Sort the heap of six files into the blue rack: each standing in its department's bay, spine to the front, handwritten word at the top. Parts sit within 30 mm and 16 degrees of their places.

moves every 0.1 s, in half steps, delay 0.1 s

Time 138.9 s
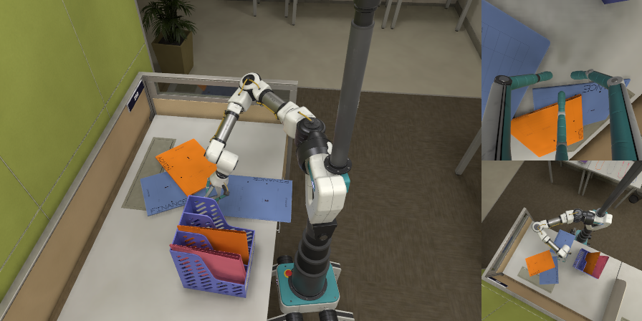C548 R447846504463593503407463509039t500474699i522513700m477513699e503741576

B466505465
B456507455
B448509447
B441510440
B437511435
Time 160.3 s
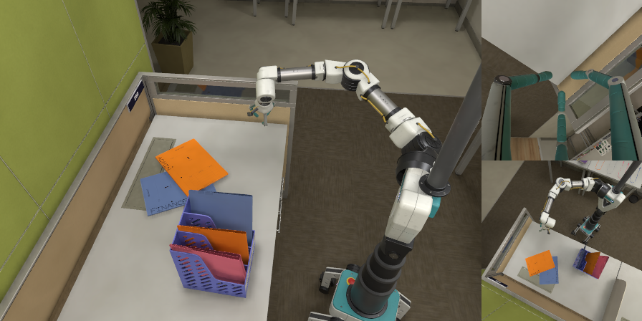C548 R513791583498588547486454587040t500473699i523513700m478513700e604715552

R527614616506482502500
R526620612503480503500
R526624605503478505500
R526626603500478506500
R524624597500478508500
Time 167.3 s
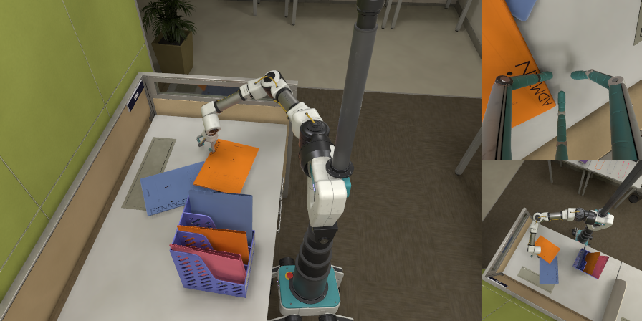C548 R438858605481589541463455581039t500474700i523513700m478513700e528743583

R606498485498526499500
R586498485499522498500
R556496487
hold
Rt500500501
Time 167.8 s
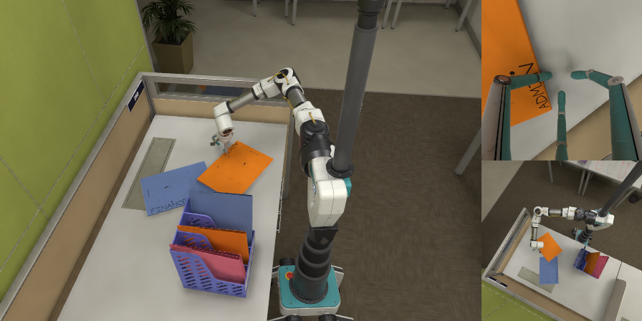C548 R460858604489590542479456587039t500474699i523513700m478513700e542743586

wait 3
R502498499
hold
R502498501
hold
R500498500
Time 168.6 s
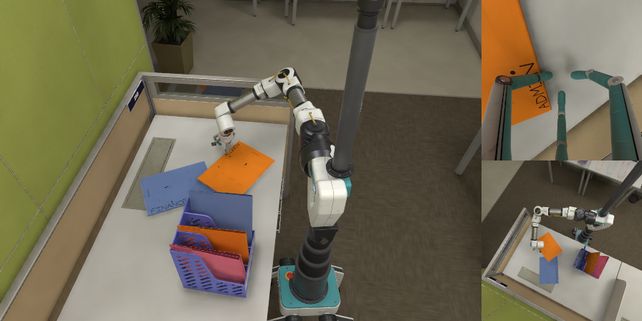C548 R462858603491590542480457588039t500474700i523513700m478513700e543743586

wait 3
R502498499
hold
R501498490
R497498474499498502500
R507498462499500502500t500499500
R529498456499504502500
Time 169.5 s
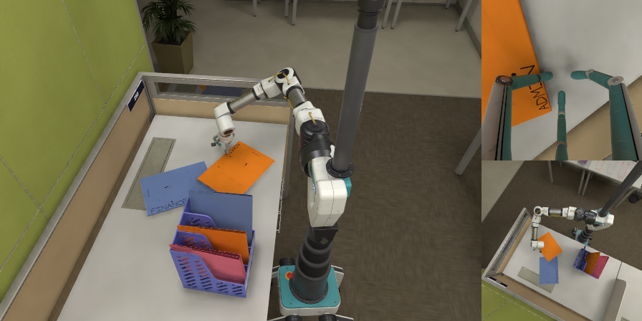C548 R461858602490590542480457588039t500475699i523513700m478513700e542743586

R557498454500512500500t500498500
R582498449498516499500
R595498440498520499500
R600498435498520499500
R600498429498520499500t500497501
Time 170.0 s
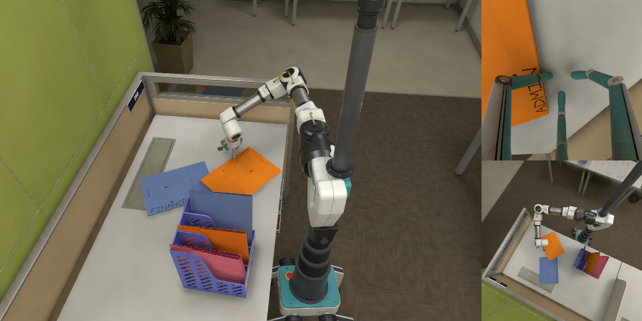C548 R474858592493591542488458590039t500475699i523513700m478513700e548743587

R597498424496520499500
R592498419496520499500
R590500414496520499500e530504498
R586500411498518499500
R581500407498516499500
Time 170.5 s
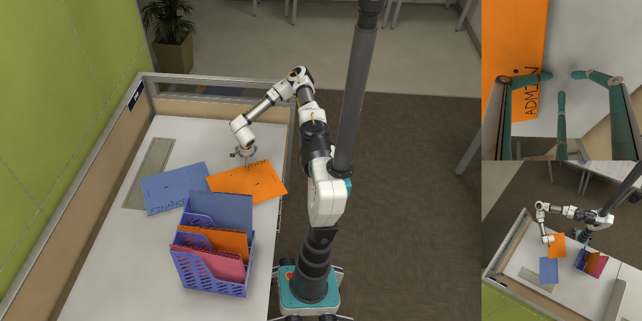C548 R493858577499591540500460591039t500475699i523513700m478513700e556743587

R578500404498514499500t500496501
R573500400496512499500
R563500406496510499500
R552498421
R535486446
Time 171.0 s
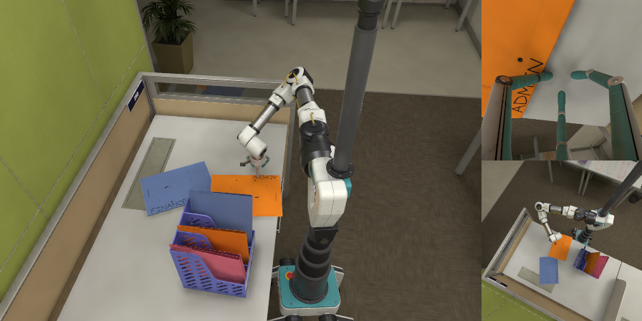C548 R507858558502592539508461592039t500474700i523513700m478513700e555744587

R519468476
R507450496t500499500
R502436507500502500500t500502499
R501442504
R501460502t500502500
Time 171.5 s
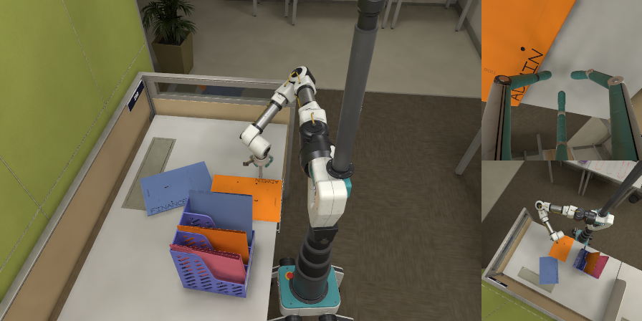C548 R511852554503592538509462592041t500472700i523513700m478513700e558743587

Rt500501500
hold
hold
hold
R486492492497492497500
R467486484493484496500
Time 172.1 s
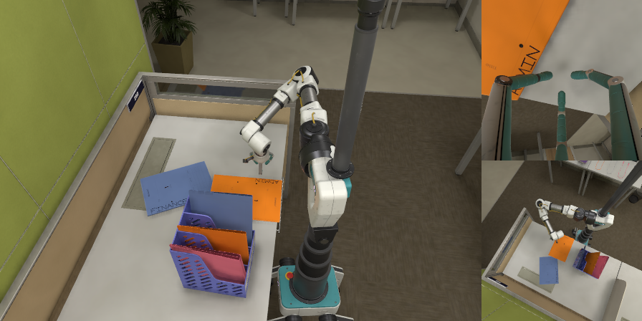C548 R511848555503592538509462592039t500474700i523513700m478513700e561742587

R441478472486474492500
R418474461481464486500
R394470448478450483500
R377470437476440481500
R367474428480432484500e379494486
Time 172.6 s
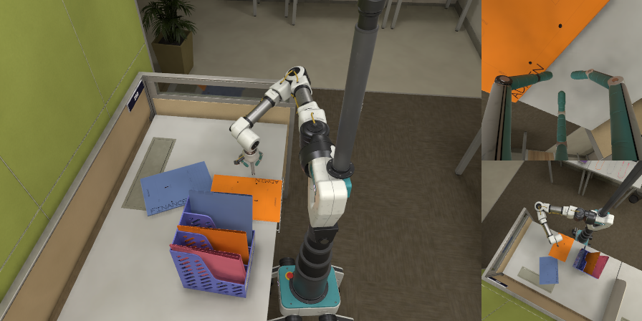C548 R496844548503596529485472595039t500474700i523513700m478513700e553742587

R362478424483428487500
R359484419490424493500
R361492418492422498500
R362502416496420507500
R366510417498418514500e404496459
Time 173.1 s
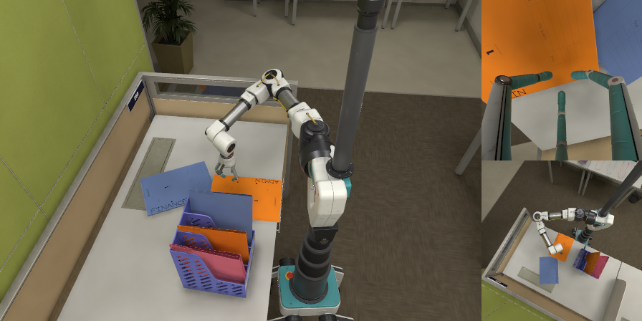C548 R468841533499598520439483577039t500474700i523513700m478513700e526741582

R372516419500418521500
R379520421500420527500
R392520429500428527500
R409520440498438527500
R430516453498452522500
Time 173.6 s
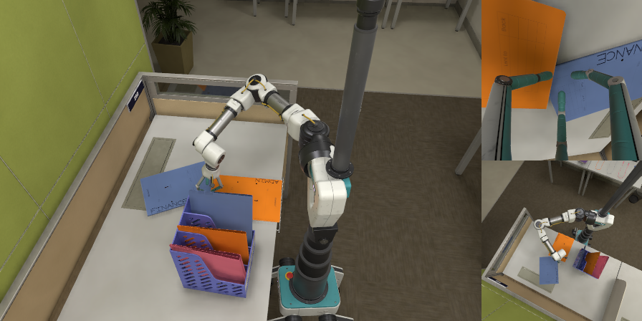C548 R444844518478596515412474540039t500474700i523513700m478513700e509742574

R449512466497464516500
R471506479499478512500
hold
hold
hold
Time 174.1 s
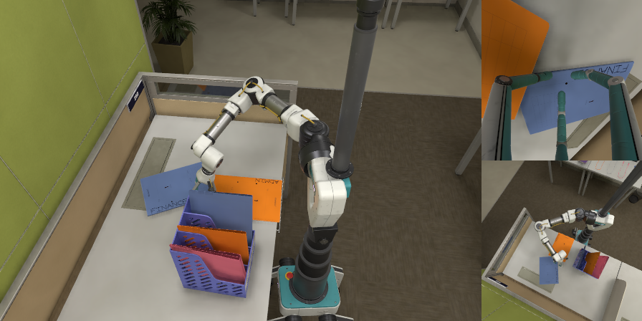C548 R432847511465593507408464518039t500474700i523513700m478513700e506743572

hold
R501522496500498500500
R501544496500496500500
R501556496
R505552497
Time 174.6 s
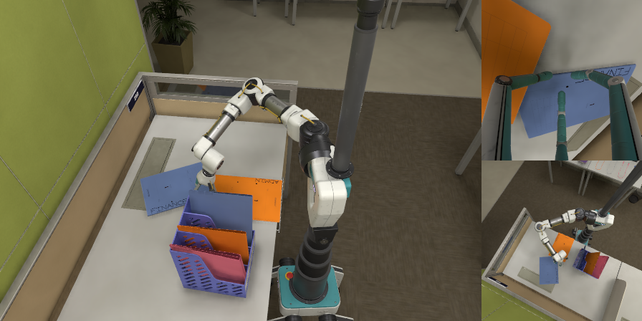C548 R432851511465593506408464516039t500474700i523513700m478513700e505744572

R522536496
R543520494
R571510494499502502500e527500516
R590506493
R589506495501504502500
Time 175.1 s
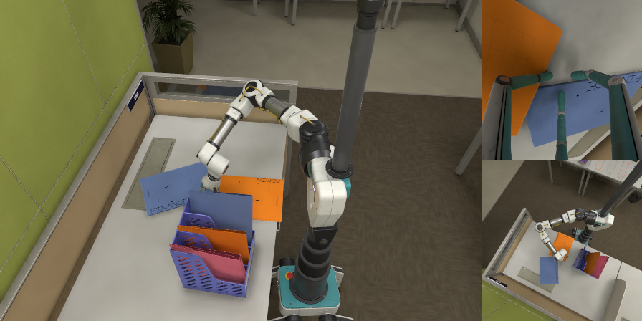C548 R439858511464593506408464516039t500475699i523513700m478513700e506747572

R574502495501504502500
R542482498
R513458498
R496438499
R492432498
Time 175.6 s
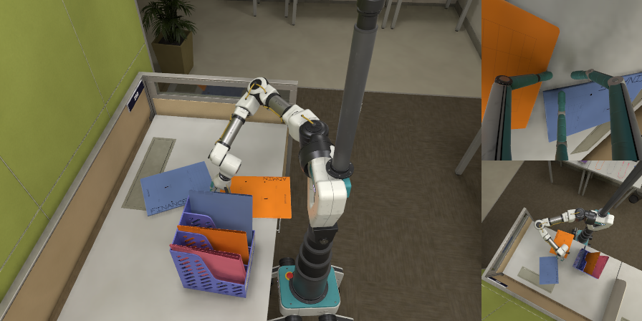C548 R449856510463593507409462518039t500474699i523513700m478513700e511747575

R496448499
R499468498
hold
hold
hold
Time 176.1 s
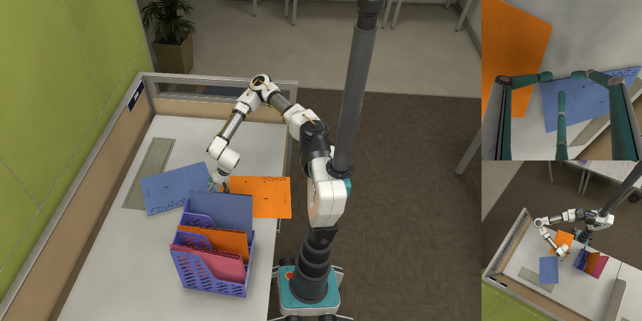C548 R448847510463593507409462518039t500474699i523513700m478513700e513744577

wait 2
R509488513499498510500
R516476530498496520500
R533466560496492536500
R548460585492488548500
R560466603489478553500
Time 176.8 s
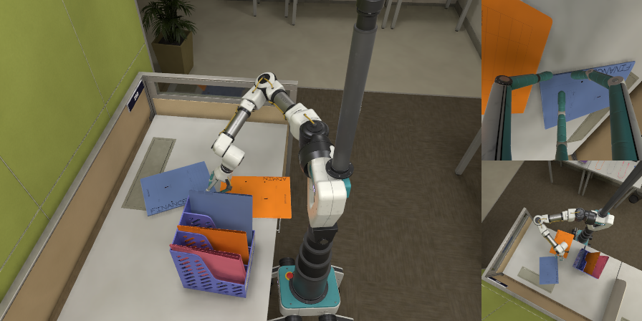C548 R449845514455589506412455517039t500474699i523513700m478513700e523743581

R566474611489468553500
R565484604490462547500
R555494589495460538500
R545502576498460529500
R537506565502462523500
